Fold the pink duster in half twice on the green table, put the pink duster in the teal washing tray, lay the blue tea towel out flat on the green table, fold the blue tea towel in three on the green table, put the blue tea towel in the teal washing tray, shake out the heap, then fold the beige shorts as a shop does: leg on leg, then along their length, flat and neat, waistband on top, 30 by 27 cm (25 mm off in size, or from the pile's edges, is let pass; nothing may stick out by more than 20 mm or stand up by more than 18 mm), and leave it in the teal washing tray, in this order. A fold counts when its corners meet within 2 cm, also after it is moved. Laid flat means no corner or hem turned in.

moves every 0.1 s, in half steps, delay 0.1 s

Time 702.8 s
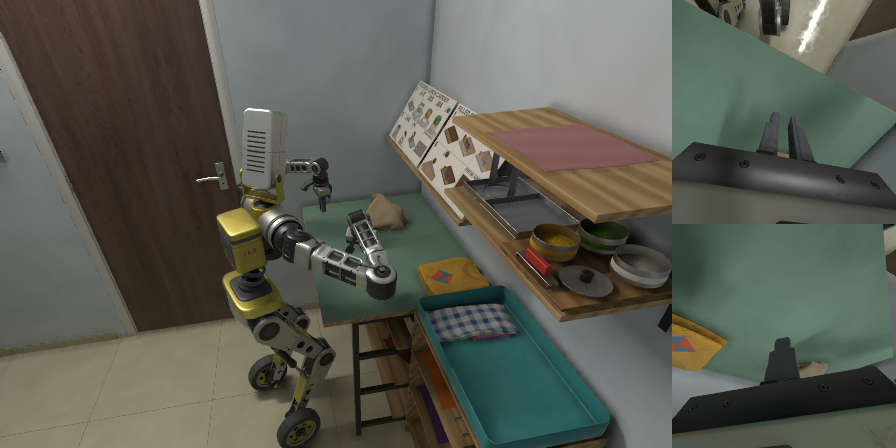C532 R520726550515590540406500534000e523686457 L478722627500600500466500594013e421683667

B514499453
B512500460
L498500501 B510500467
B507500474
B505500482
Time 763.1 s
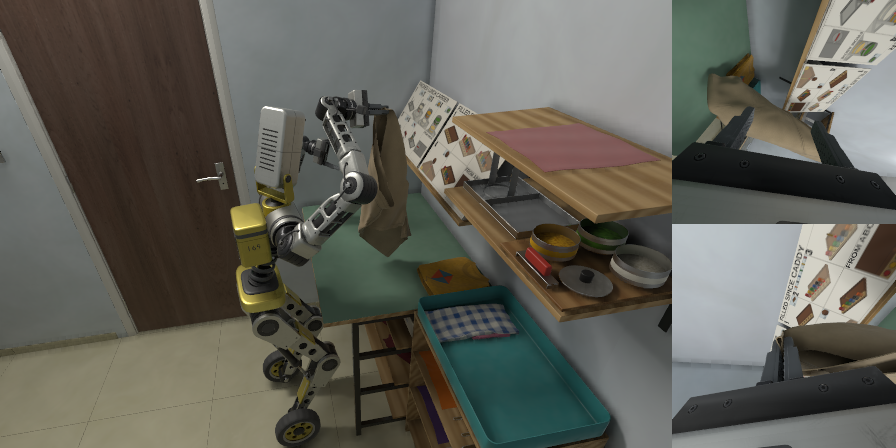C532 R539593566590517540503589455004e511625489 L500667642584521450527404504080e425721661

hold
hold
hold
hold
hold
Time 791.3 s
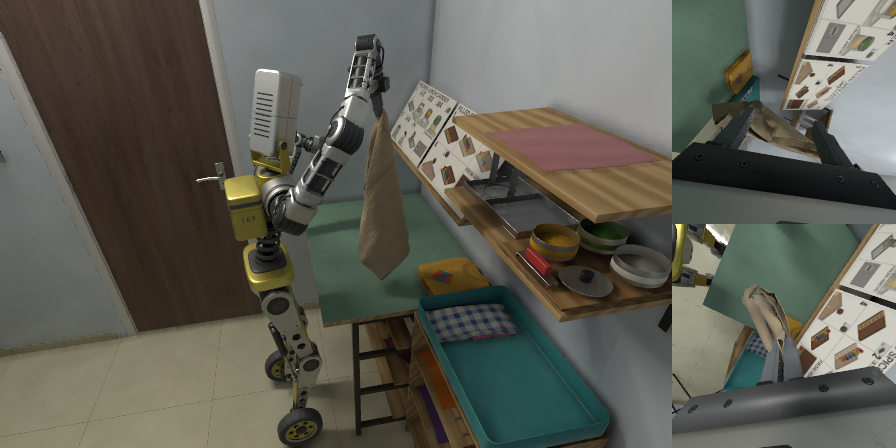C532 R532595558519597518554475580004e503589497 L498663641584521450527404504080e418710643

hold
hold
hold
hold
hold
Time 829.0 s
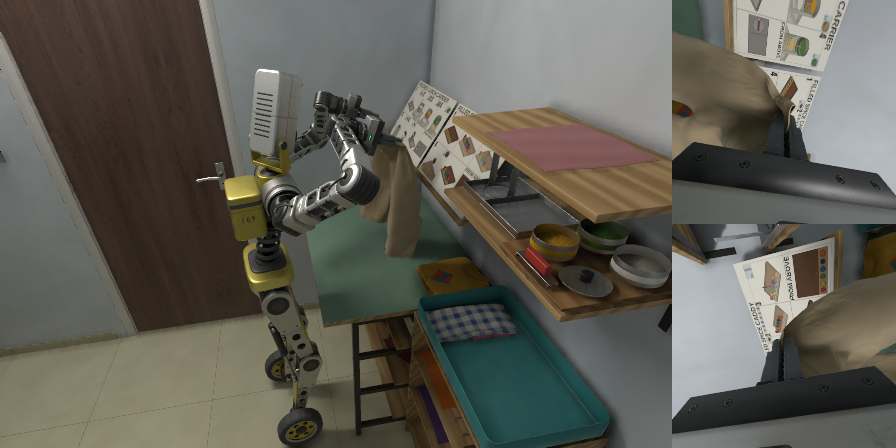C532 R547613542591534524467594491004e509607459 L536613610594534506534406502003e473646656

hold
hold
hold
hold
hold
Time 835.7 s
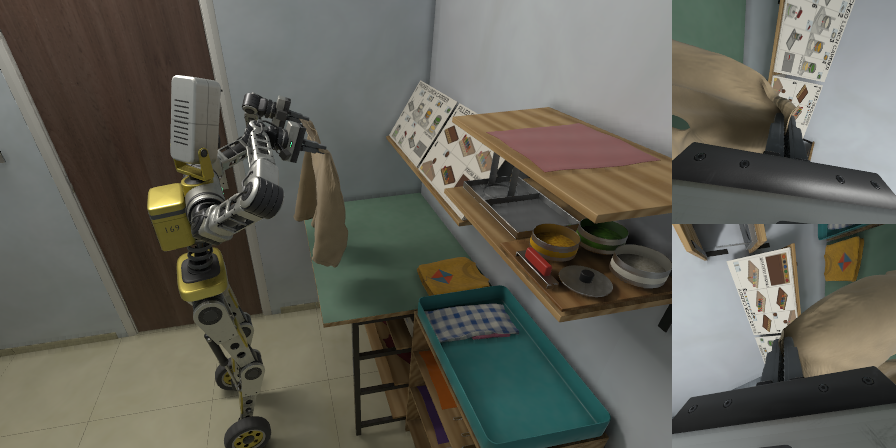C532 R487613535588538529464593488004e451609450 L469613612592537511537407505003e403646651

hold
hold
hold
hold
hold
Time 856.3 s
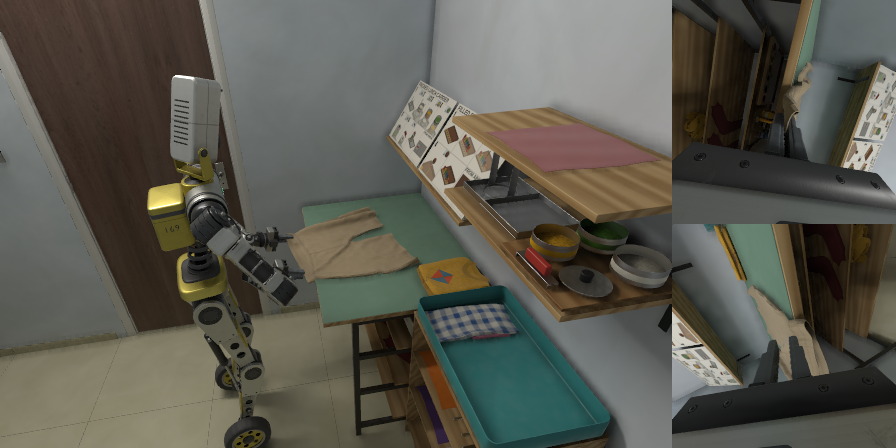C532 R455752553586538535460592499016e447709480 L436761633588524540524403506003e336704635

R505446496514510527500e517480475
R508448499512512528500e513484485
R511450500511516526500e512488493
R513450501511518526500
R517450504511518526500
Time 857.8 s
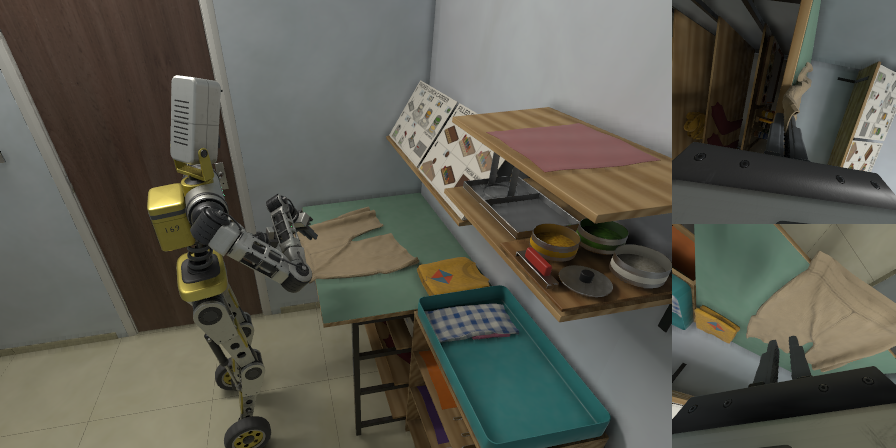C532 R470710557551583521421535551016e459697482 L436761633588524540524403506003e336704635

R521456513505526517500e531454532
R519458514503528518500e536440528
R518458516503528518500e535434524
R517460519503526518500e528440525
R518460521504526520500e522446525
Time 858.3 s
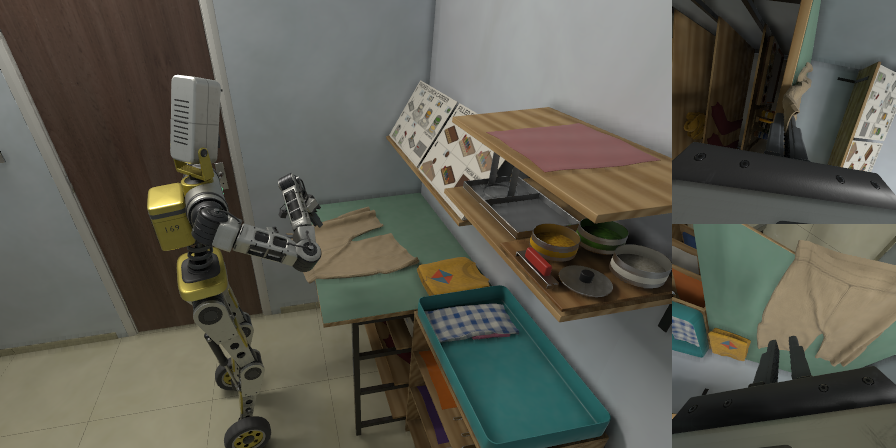C532 R475698561540591513432519571016e468683491 L436761633588524540524403506003e336704635

R518460523506526519500e516448528
R517460523505528517500e512454528
R517462523503526518500e508456529
R515466524503524516500e507458525
R513472520504520514500e506460519
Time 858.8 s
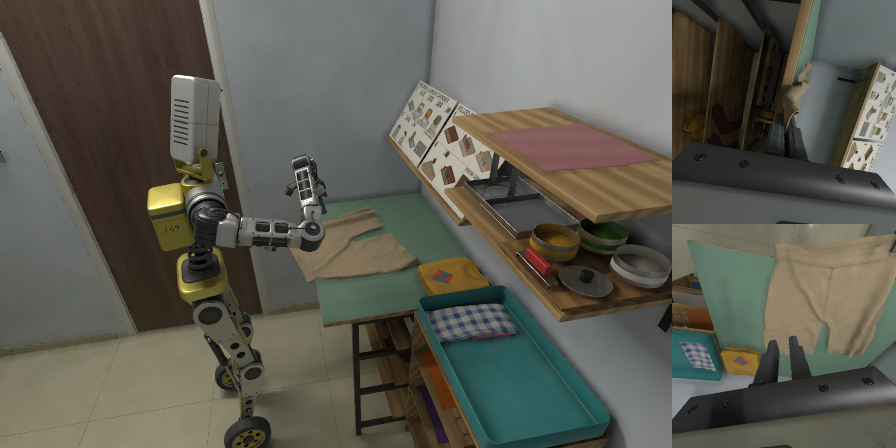C532 R480688567526596509450505587016e472669498 L436761633588524540524403506003e336704635

R509478516503516512500e505466511
R507484512503512507500e503476507
R503492507502506504500e502488504
hold
hold
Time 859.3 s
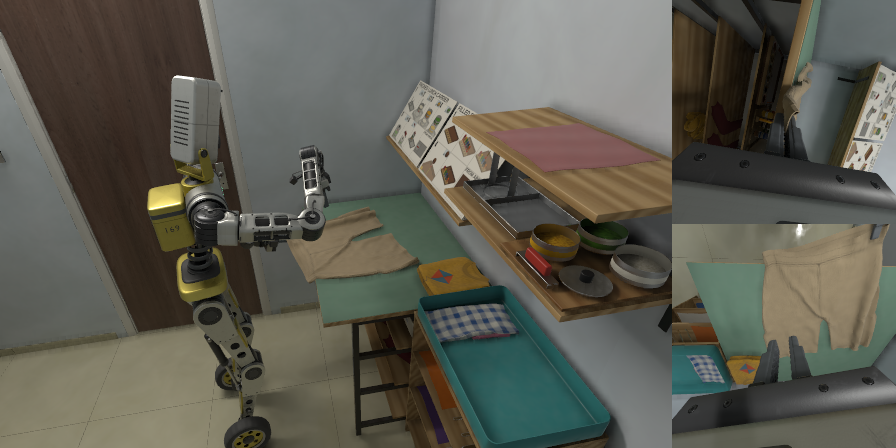C532 R482683571519598508460500592016e473662502 L436761633588524540524403506003e336704635

hold
R515510500501502497503e502496490
R531522502502504495508e506486478
R546530502503504492500e508476477
R556536499503504492505e506486478
R564540501502506490500
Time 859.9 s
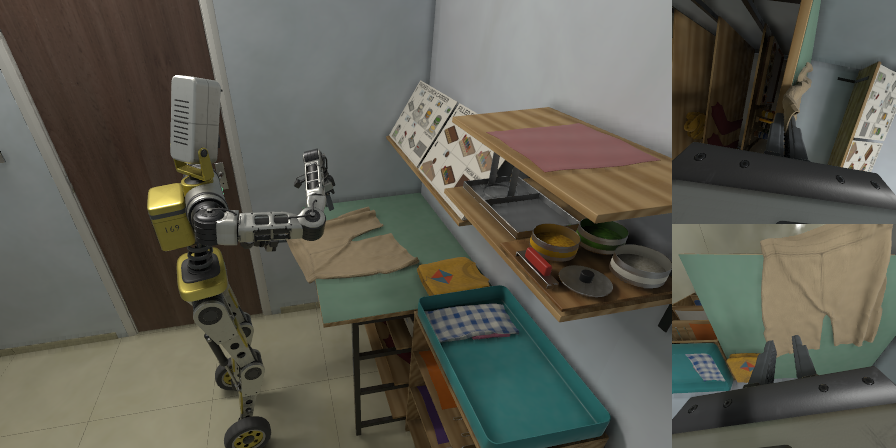C532 R488687571523597509462500593024e474659498 L436761633588524540524403505003e336704635

R566544502504506489505
R566546502504506489500
R568546501504506489505
R569544503503506488500
R569544503503506488505
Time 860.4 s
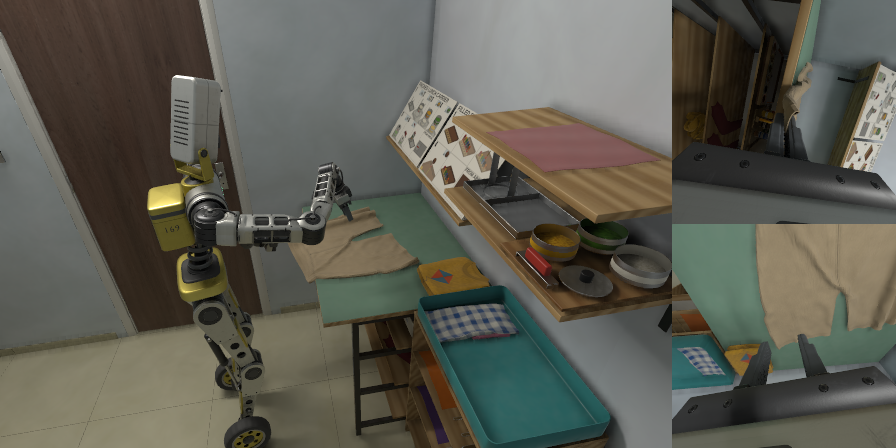C532 R506699571532594510468501595039e474662496 L436761633588524540524403506003e336704635

R568544501504506489500
R566544502506506489504
R562540502504506489500
R553534501502504490500
R540526502503504492500
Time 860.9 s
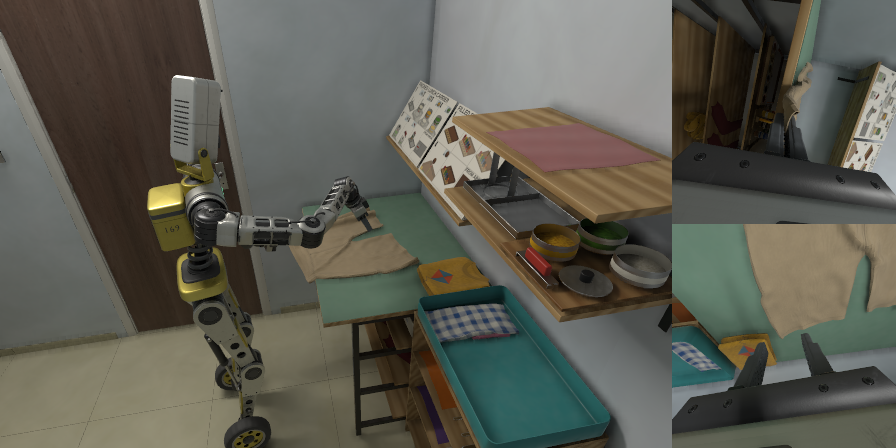C532 R525711571542590511473500596048e473667500 L436761633588524540524403506003e336704635

R529520501
R515510500501502497500
R504502500501500497503
hold
hold
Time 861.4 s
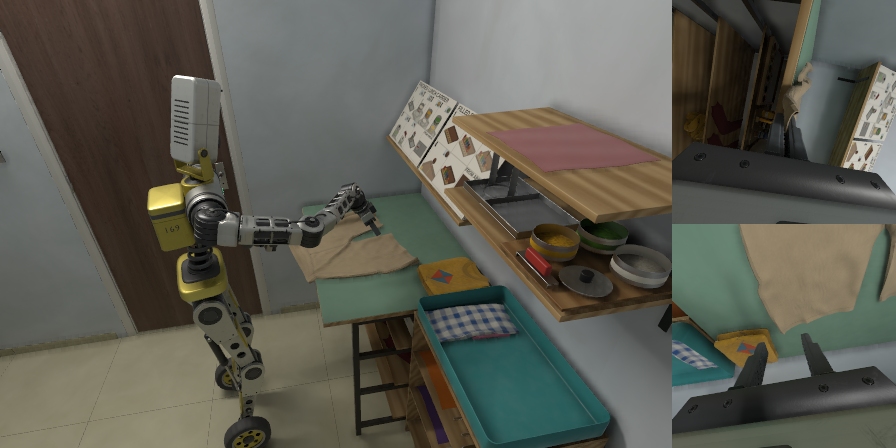C532 R531716572546588512475500597049e472668502 L436761633588524540524403506003e336704635

hold
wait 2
R500500496 L502500499 B500500501
R500500496500502500500 B500500503
R500500496 L503500497 B500500505
R502500495 L503500497500502500500 B500500507
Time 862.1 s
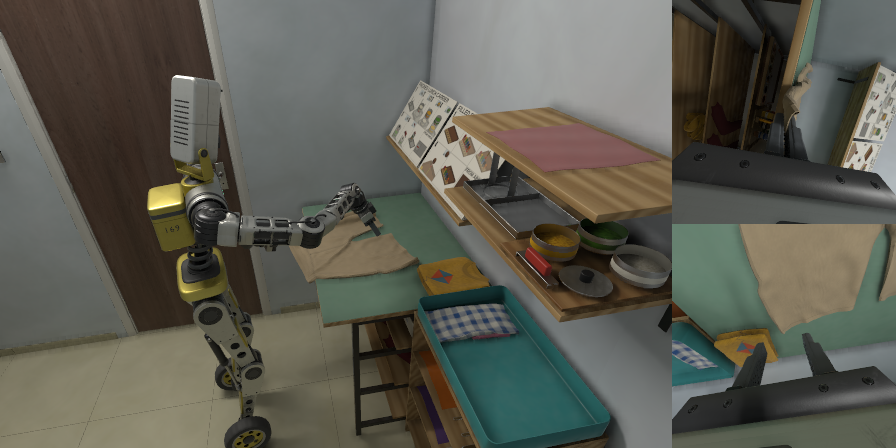C532 R531716572546588512475500597051e472668502 L436761633588524540524403506003e336704635

R502500490500502500500 L505500496 B500500508
R503500486e505492487 L508500494502502499500 B500500509
R505500481500504500500e504496485 L512500493500504500500 B500500511
R506498478500504500500e504500483 L511498491500504500500 B500500513
R505500476500504500500e504500479 L513498490500504500500 B500500514
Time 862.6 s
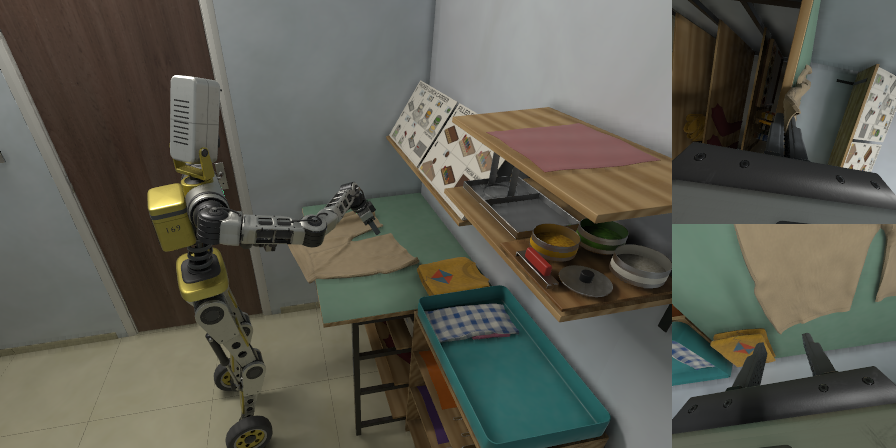C532 R531716574546588512474500597051e474668502 L435761634588524541524403506003e333705633

R507500471500504500500 L517500488500506500500 B500500515
R508500468500506500500 L519500488500506500500 B500500517
R507500466500506500500 L520500487500506500500 B500500518
R508500464500506500500 L521500484500506500500 B500500519
R511500460500508500500 L523500483500506500500 B500500520
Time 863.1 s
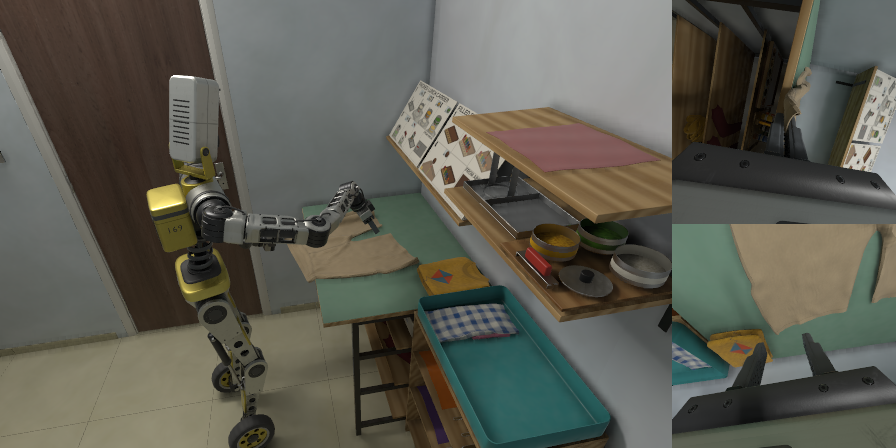C532 R530716576545588513473500596051e477668502 L434761635587524542524403506003e330706631

R512500458500508500500 L525500483500508500500 B500500521
R511500456498508501500 L525500483500508500500 B500500521
R511500454498508501500 L527500482500508500500 B500500522
R512500451500508500500 L529500481500508500500 B500500523
R513500449500510500500 L531498480500508500500 B500500523
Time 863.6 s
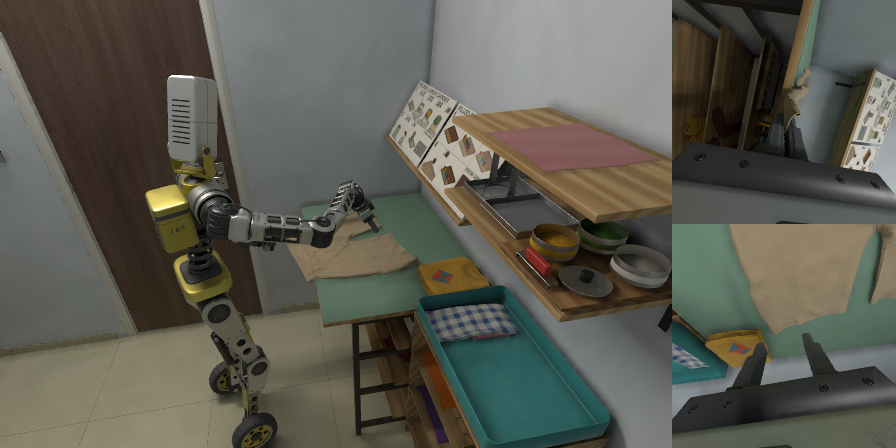C532 R530716577545588513472500596051e480669502 L433761635587524543524403506003e326709626

R513500449500510500500 L530500478500510500500 B500500523
R513500449500510500500 L531500480500510500500 B500500524
R514500448500508500500e503496457 L532500479500510500500 B500500525
R514500446500508500500e504494459 L532500479500508500500 B500500524
R514500446500510500500e503494457 L532500478500508500500 B500500524
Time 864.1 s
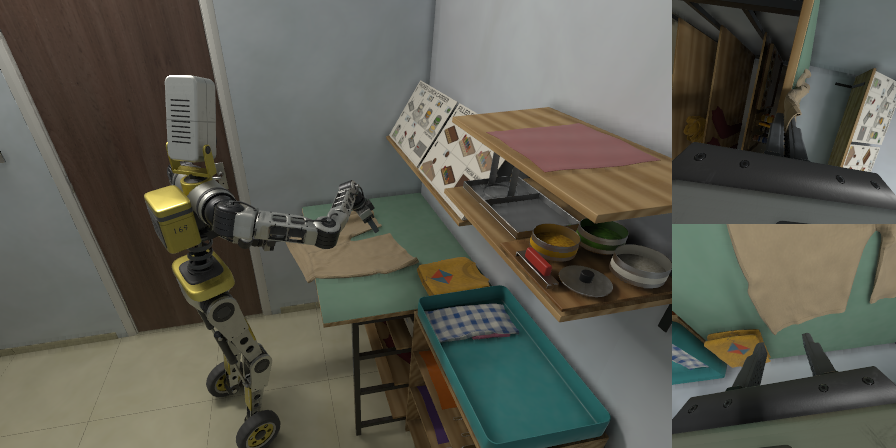C532 R530716577545588513472500596051e484669501 L433761635587524543524403506003e323711622

R513500444500510500500 L534498477500510500500 B500500524
R514498446500510500500 L534500477500510500500 B500500524
R514500446500510500500 L532500478500510500500 B500500523
R514502446500510500500 L532498479500510500500 B500500523
R514500446500510500500 L532498479500510500500 B500500522
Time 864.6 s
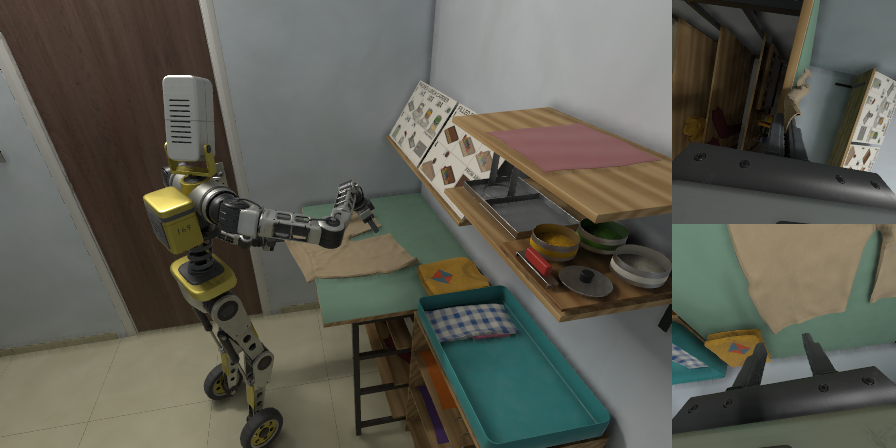C532 R530716577545588513472500596051e488668500 L433761635587524543524403506003e322714617

R513500449500510500500 L531500480500508500500e524502505 B500500521
R513500451498508501500 L530500478500508500500 B500500520
R512500453498508501500 L531500480500508500500 B500500520
R511500454500508500500 L527502482500510500500 B500500519
R510500457500508500500 L528498484500508500500 B500500517
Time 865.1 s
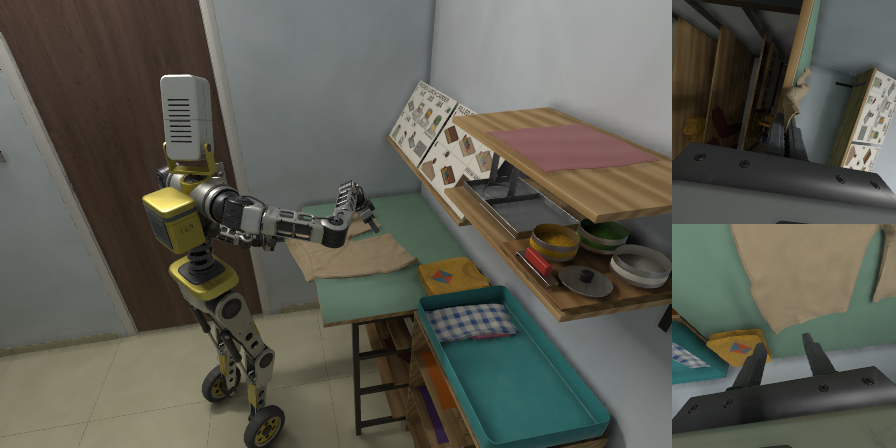C532 R530716576545588513472500596051e491667499 L433761635587524543524403506003e321715613

R510500457500508500500 L527498482500508500500 B500500516
R510502458500508500500 L525500483500508500500 B500500515
R510500463500506500500 L522500486500506500500 B500500514
R510500467500506500500 L520500487500506500500 B500500512
R509500470500506500500 L519500488500506500500 B500500511
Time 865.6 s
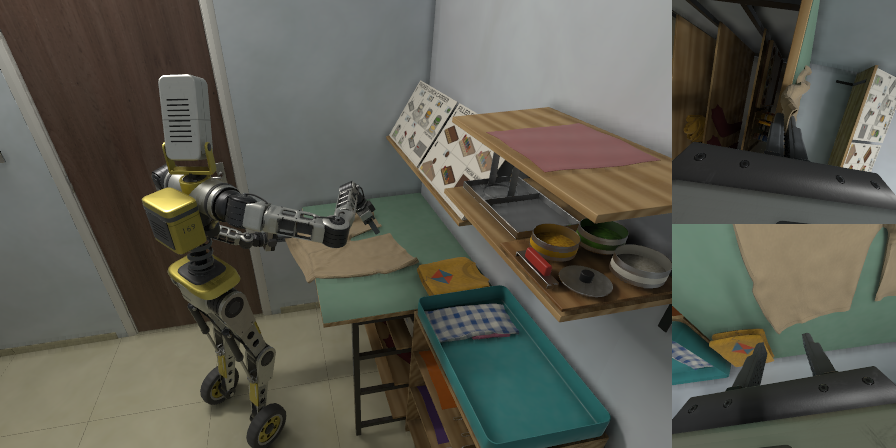C532 R530716574546588512473500596051e492666497 L434761634588524542524403506003e321716610

R507500471500506500500 L517500488500504500500 B500500509
R505500476 L515500489500504500500 B500500507
R506500478500504500500 L513500490500504500500 B500500506
R504500483 L512500493500504500500 B500500505
R503500486500502500500 L508500494
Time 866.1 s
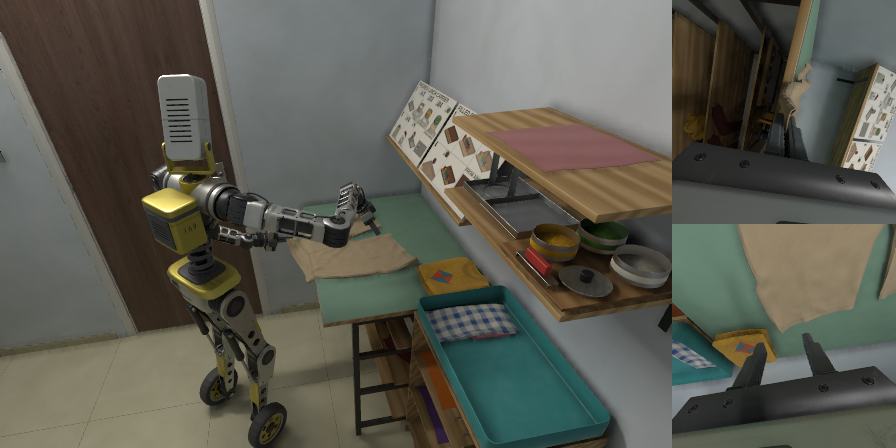C532 R531716572546588512475500597051e493665495 L436761633588524540524403505003e322717608

B500500501
R498500496 L498500496 B501500501
R498500494 L496500495 B503500502
R495500489 L497500493 B505500502
R494502485500502500500 L497500488500502500500 B507500503
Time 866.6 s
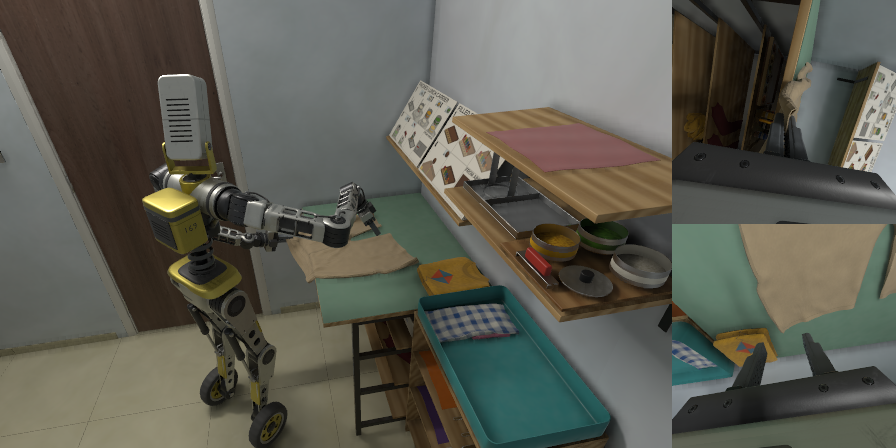C532 R531716572546588512475500597051e493664494 L436761633588524541524403505003e322717608

R491502480 L495500483 B508500504
R490500476 L492500482 B510500506
R489498474 L490500478500502500500 B511500506
R487500471499502503500 L490500476 B513500507
R486502467 L491500474500502500500 B514500507
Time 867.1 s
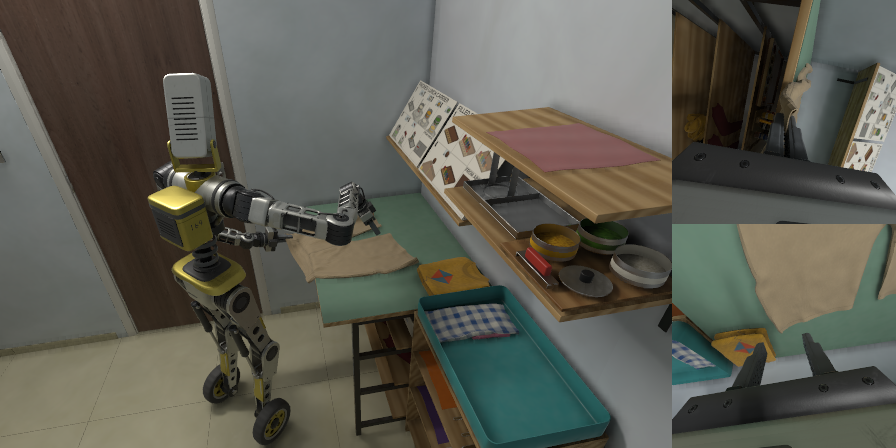C532 R531716573546588512474500597051e495662495 L435761633588524541524403505003e321717610

R486500463500504500500 L492500471500502500500 B515500508
R487500460 L491500469500502500500 B515500508
R486500458500502500500 L491500469500504500500 B515500508
R484500459500504500500 L491500469 B516500508
R484500459 L493500468500504500500 B516500509
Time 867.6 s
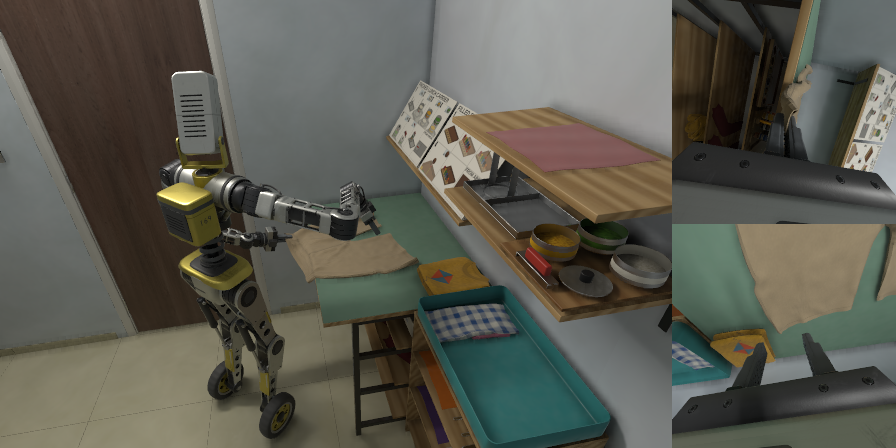C532 R531716573545588512474500597051e499659495 L435761634588525541525403506003e321718612

R487500460500502500500 L493500468 B515500509
R487500460500504500500 L493500468499502498500 B514500508
R486500458 L494498470499504498500 B514500507
R488500462498502501500 L495500474 B513500507
R490500467498504501500 L497500477500502500500 B512500506
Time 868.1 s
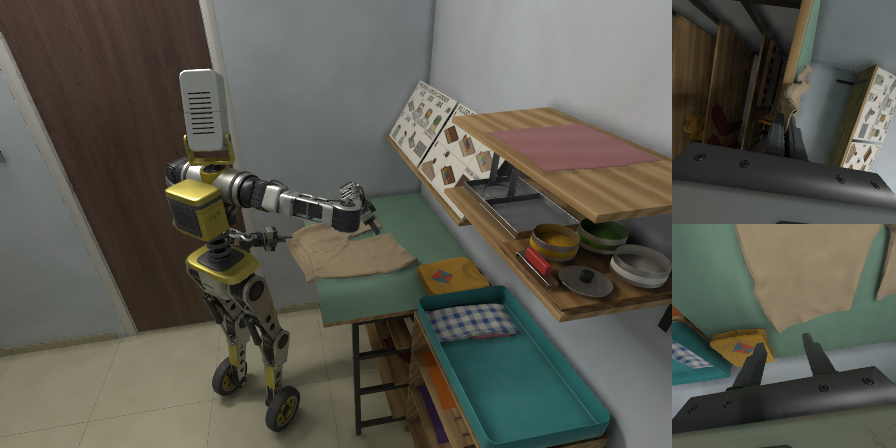C532 R531716574546588513474500596051e501653496 L435761634588524541524403506003e321718614

R492500471 L498500479500502500500 B510501505
R493500473500502500500 L498500481502504499500 B508501504
R495500478 L498500486 B506500504
R497500484500502500500 L500500489 B505499503
R500500489 L503500492
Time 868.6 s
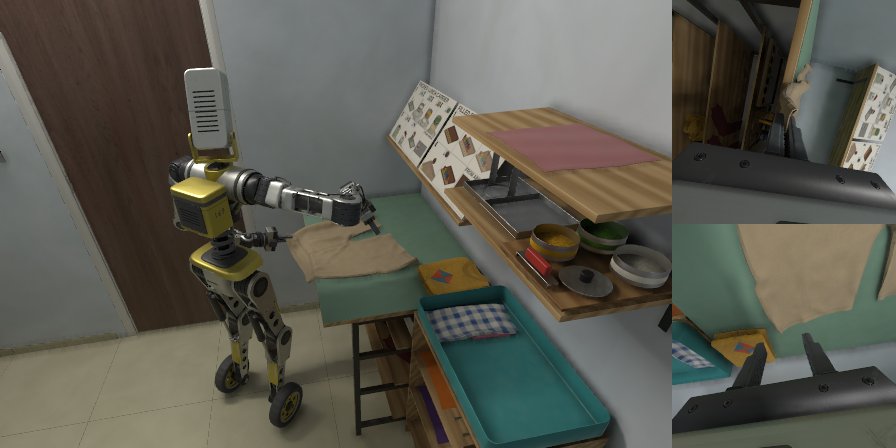C532 R531716573546588512474500597051e502648497 L435761634588524541524403505003e321718616

R500500491 L503500497500502500500
L501500497
R498500496500502500500
L502500499
hold
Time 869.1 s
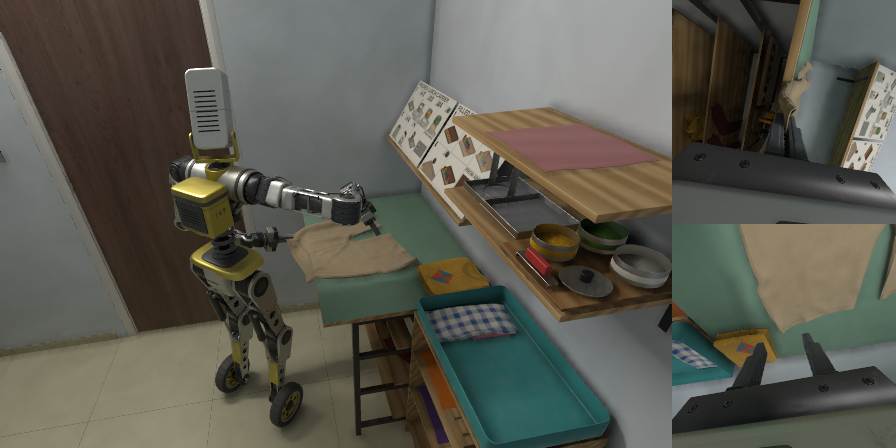C532 R531716572546588511475500597051e501647497 L436761633588524540524403505003e322718616

hold
R511506504500502500496
R524512509500504500489
R535518511501506502500
R542522512499508503492
R546526515499508503500
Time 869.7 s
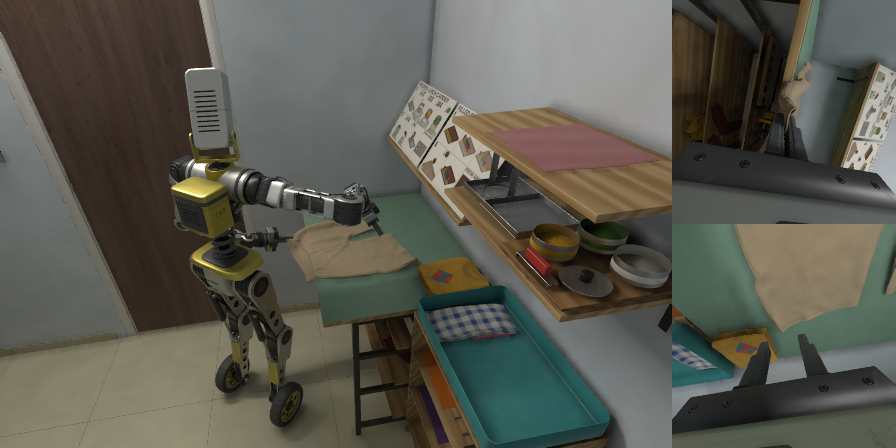C532 R536718573546588510478500598040e503649499 L436761633588524540524403505003e322718616

R548530514501508502491
R549534512501510502500
R547538512501510502492
R544540511499510503500
R543540510499510503493
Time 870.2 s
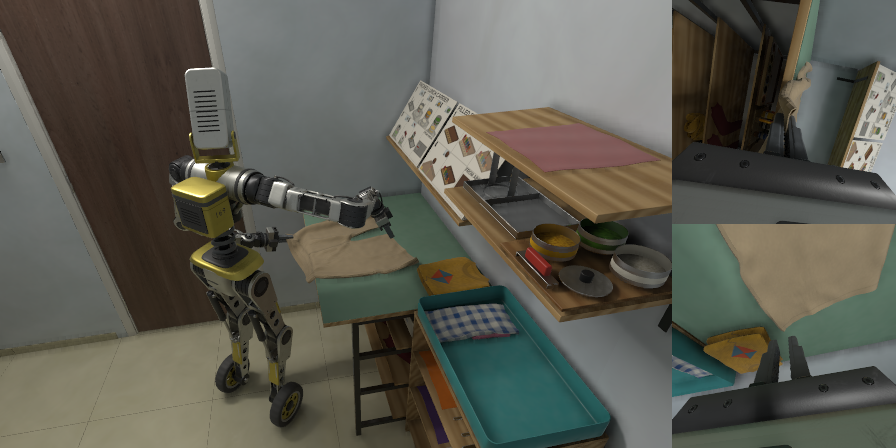C532 R549727577544590506487500599015e507656507 L436761633588524540524403505003e322718616

R543542508501510502500
R540546507500510500495
R538548507500508500500
R535548506500506500500
R532550504500504500500
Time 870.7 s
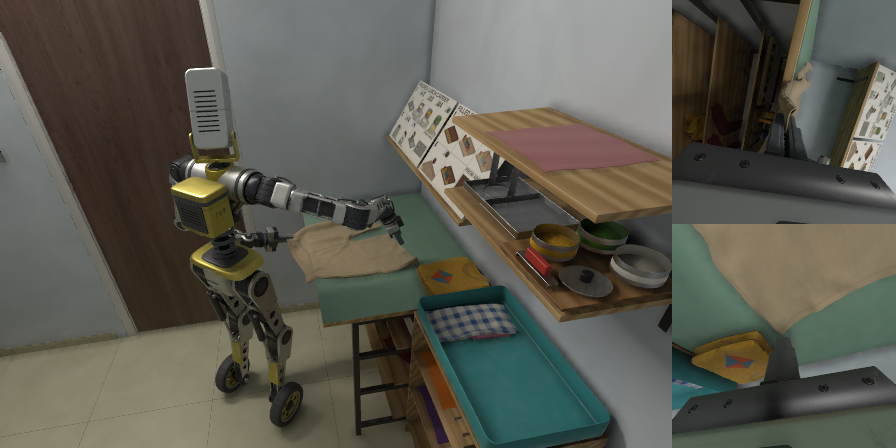C532 R560739579543590502496500600000e509665517 L436761633588524540524403505003e322718616

R529554501
R526556500
R523554499
R520548496
R517542493
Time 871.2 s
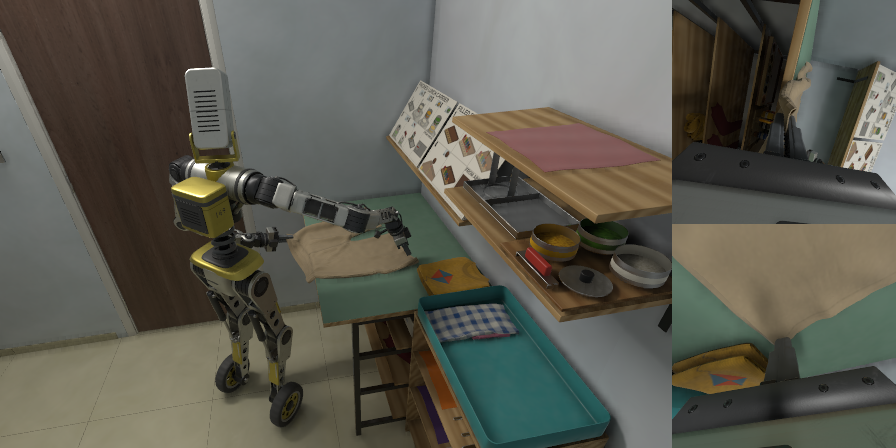C532 R568754580542591501498500600000e509673525 L436761633588524540524403505003e322718616

R513534494
R507524497
R504512498
R501504497
hold
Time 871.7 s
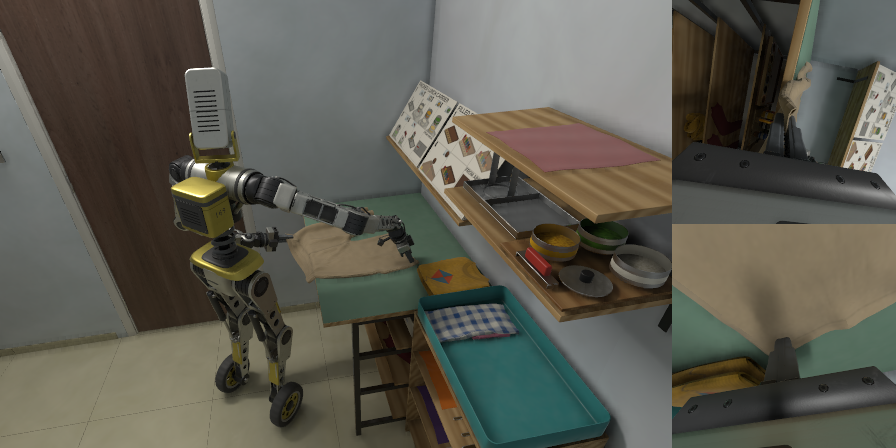C532 R571762578543590501498500600000e508677529 L436761633588524540524403505003e322718616

hold
R501504497
R501504493
R504504489
R504504485
R504504483
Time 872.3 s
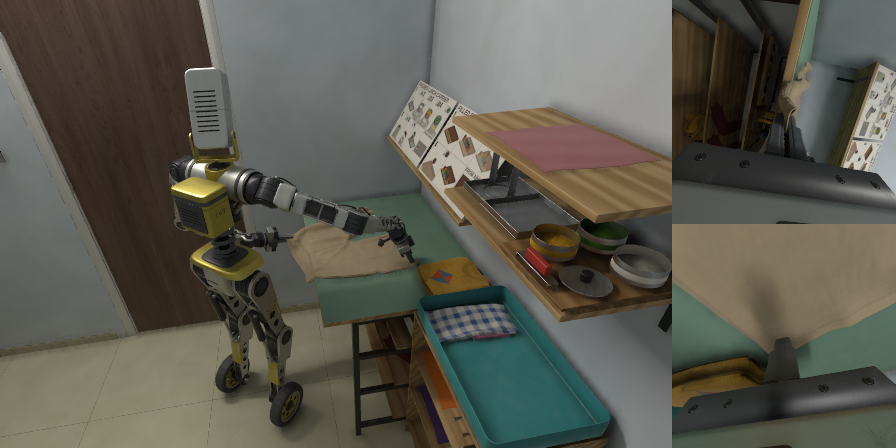C532 R571762577543590501497500600000e508677528 L436761633588524540524403505003e322718616

R504504485e503492497
R504504485
R503504488
hold
hold
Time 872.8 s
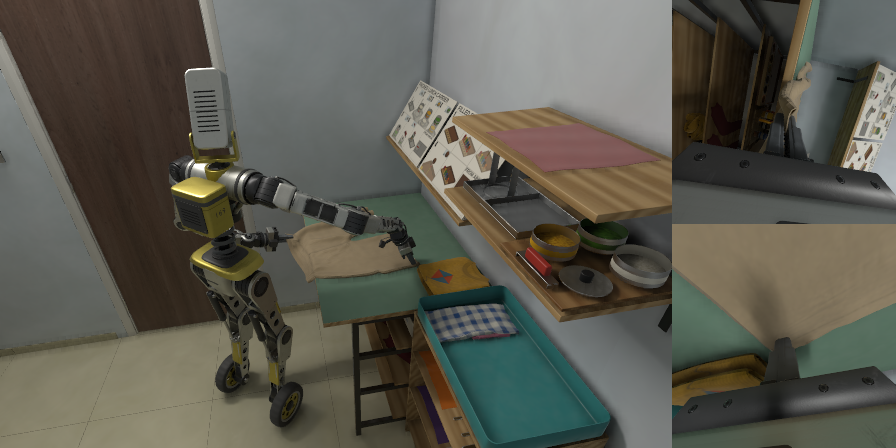C532 R572762575543590501497500600000e508676527 L436761633588524540524403505003e322718616

R500486496
R498466496498500501510
R494444502500498500508
R488432507500494500509
R477428512500492500500
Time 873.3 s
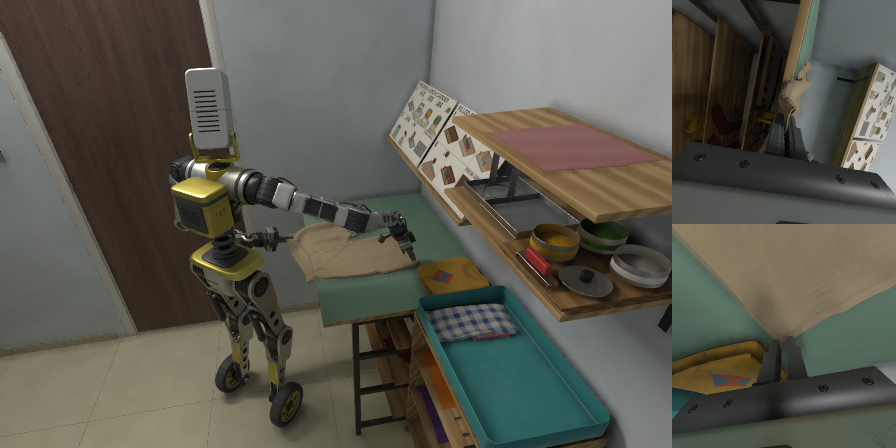C532 R571753575543590501496500600006e509672523 L436761633588524540524403505003e322718616

R467430519501490502516
R459432526501488502500
R454436531500488500509
R453438533498490501500
R454438535499490503507
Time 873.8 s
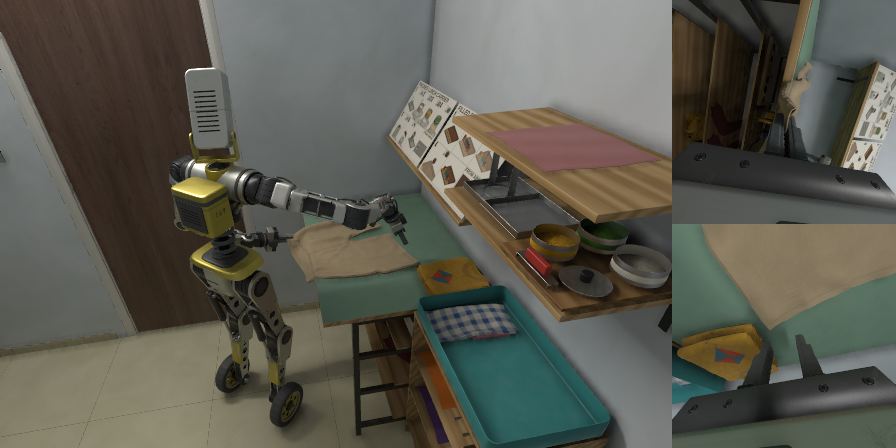C532 R561734581542591506486500599033e509663516 L436761633588524540524403505003e322718616

R453440538500488504500
R454444540499488507506
R453446542497490508500
R451448547497490508507
R450450550499490507500e509498535
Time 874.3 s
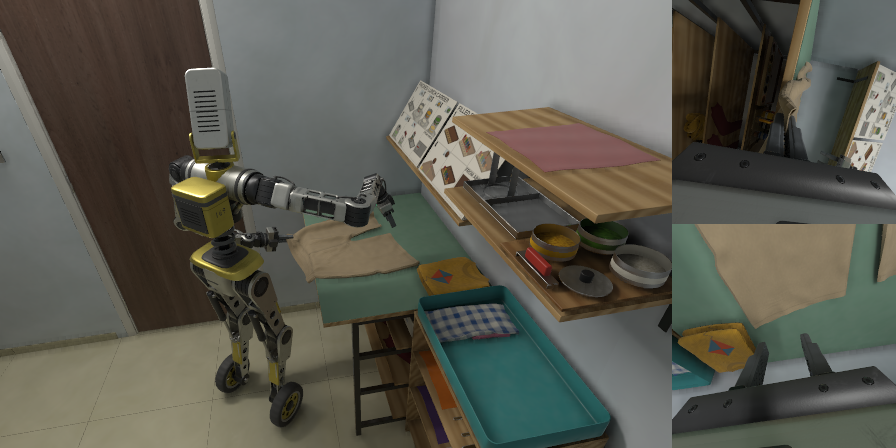C532 R548718592537593508476501597053e510661517 L436761633588524540524403505003e322718616

R452454549499490507505e508496534
R457460547499492507500
R462468543498492505500
R471476534500494504500
R478484525500496504500
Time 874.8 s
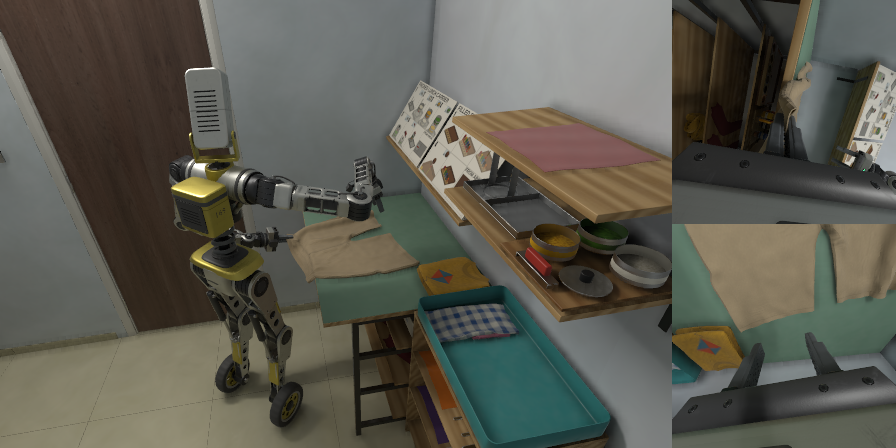C532 R536707605531595510468500595058e512661527 L436761633588524540524403505003e322718616

R488492512
R496498506500500500503
hold
hold
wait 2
R495506519500498500500
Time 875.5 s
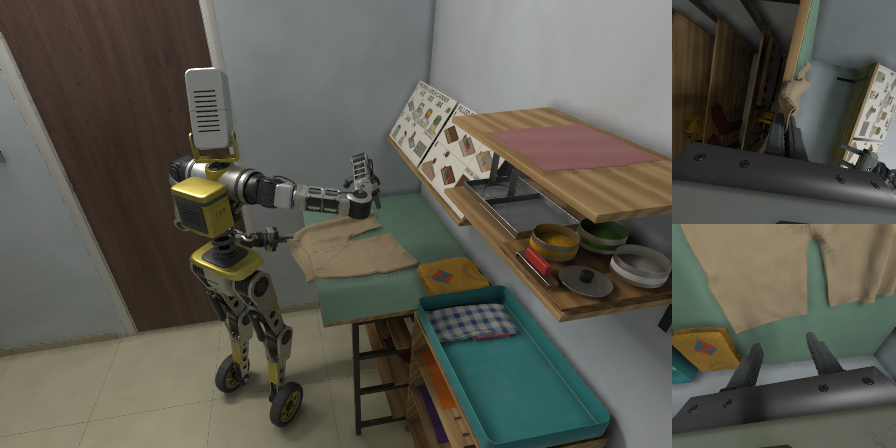C532 R534706607529595510467500594061e512661530 L436761633588524540524403505003e322718616

R490512542501496497500
R485516565501494497500
R483518577503494497500
R479522588502492495500
R478524595502492495500
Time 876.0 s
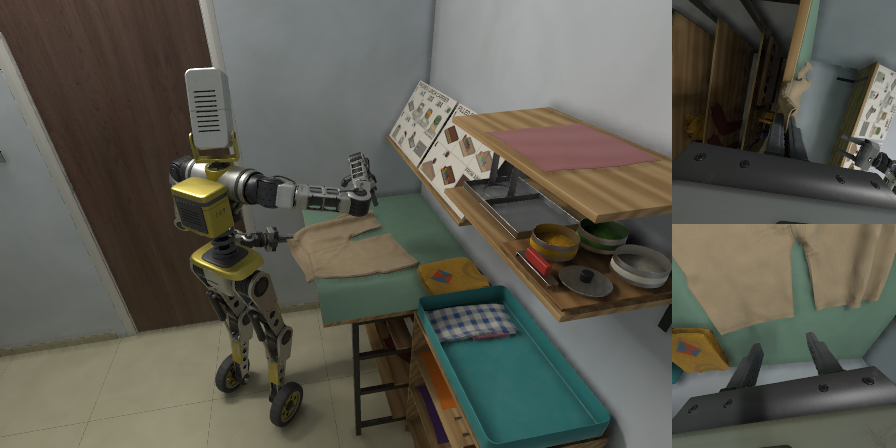C532 R531709620530595512463500593061e512665542 L436761633588524540524403505003e322718616

R477524597502492495500e480510585
R477524597502492495500
R479524596504490494500
R478524595504490494500
R478522586503492497500
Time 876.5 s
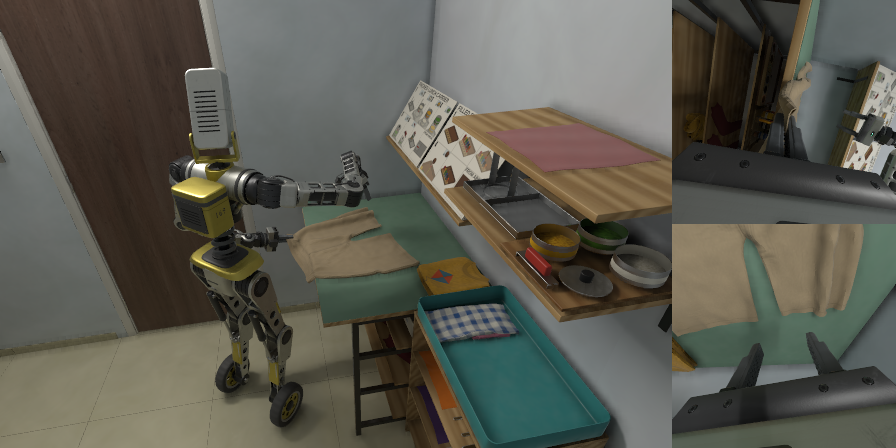C532 R525716647534593516456500590061e505668566 L436761633588524540524403505003e322719616

R482518575503494497500
R488514558503496497500
R490510542501496497500
R494506522
hold
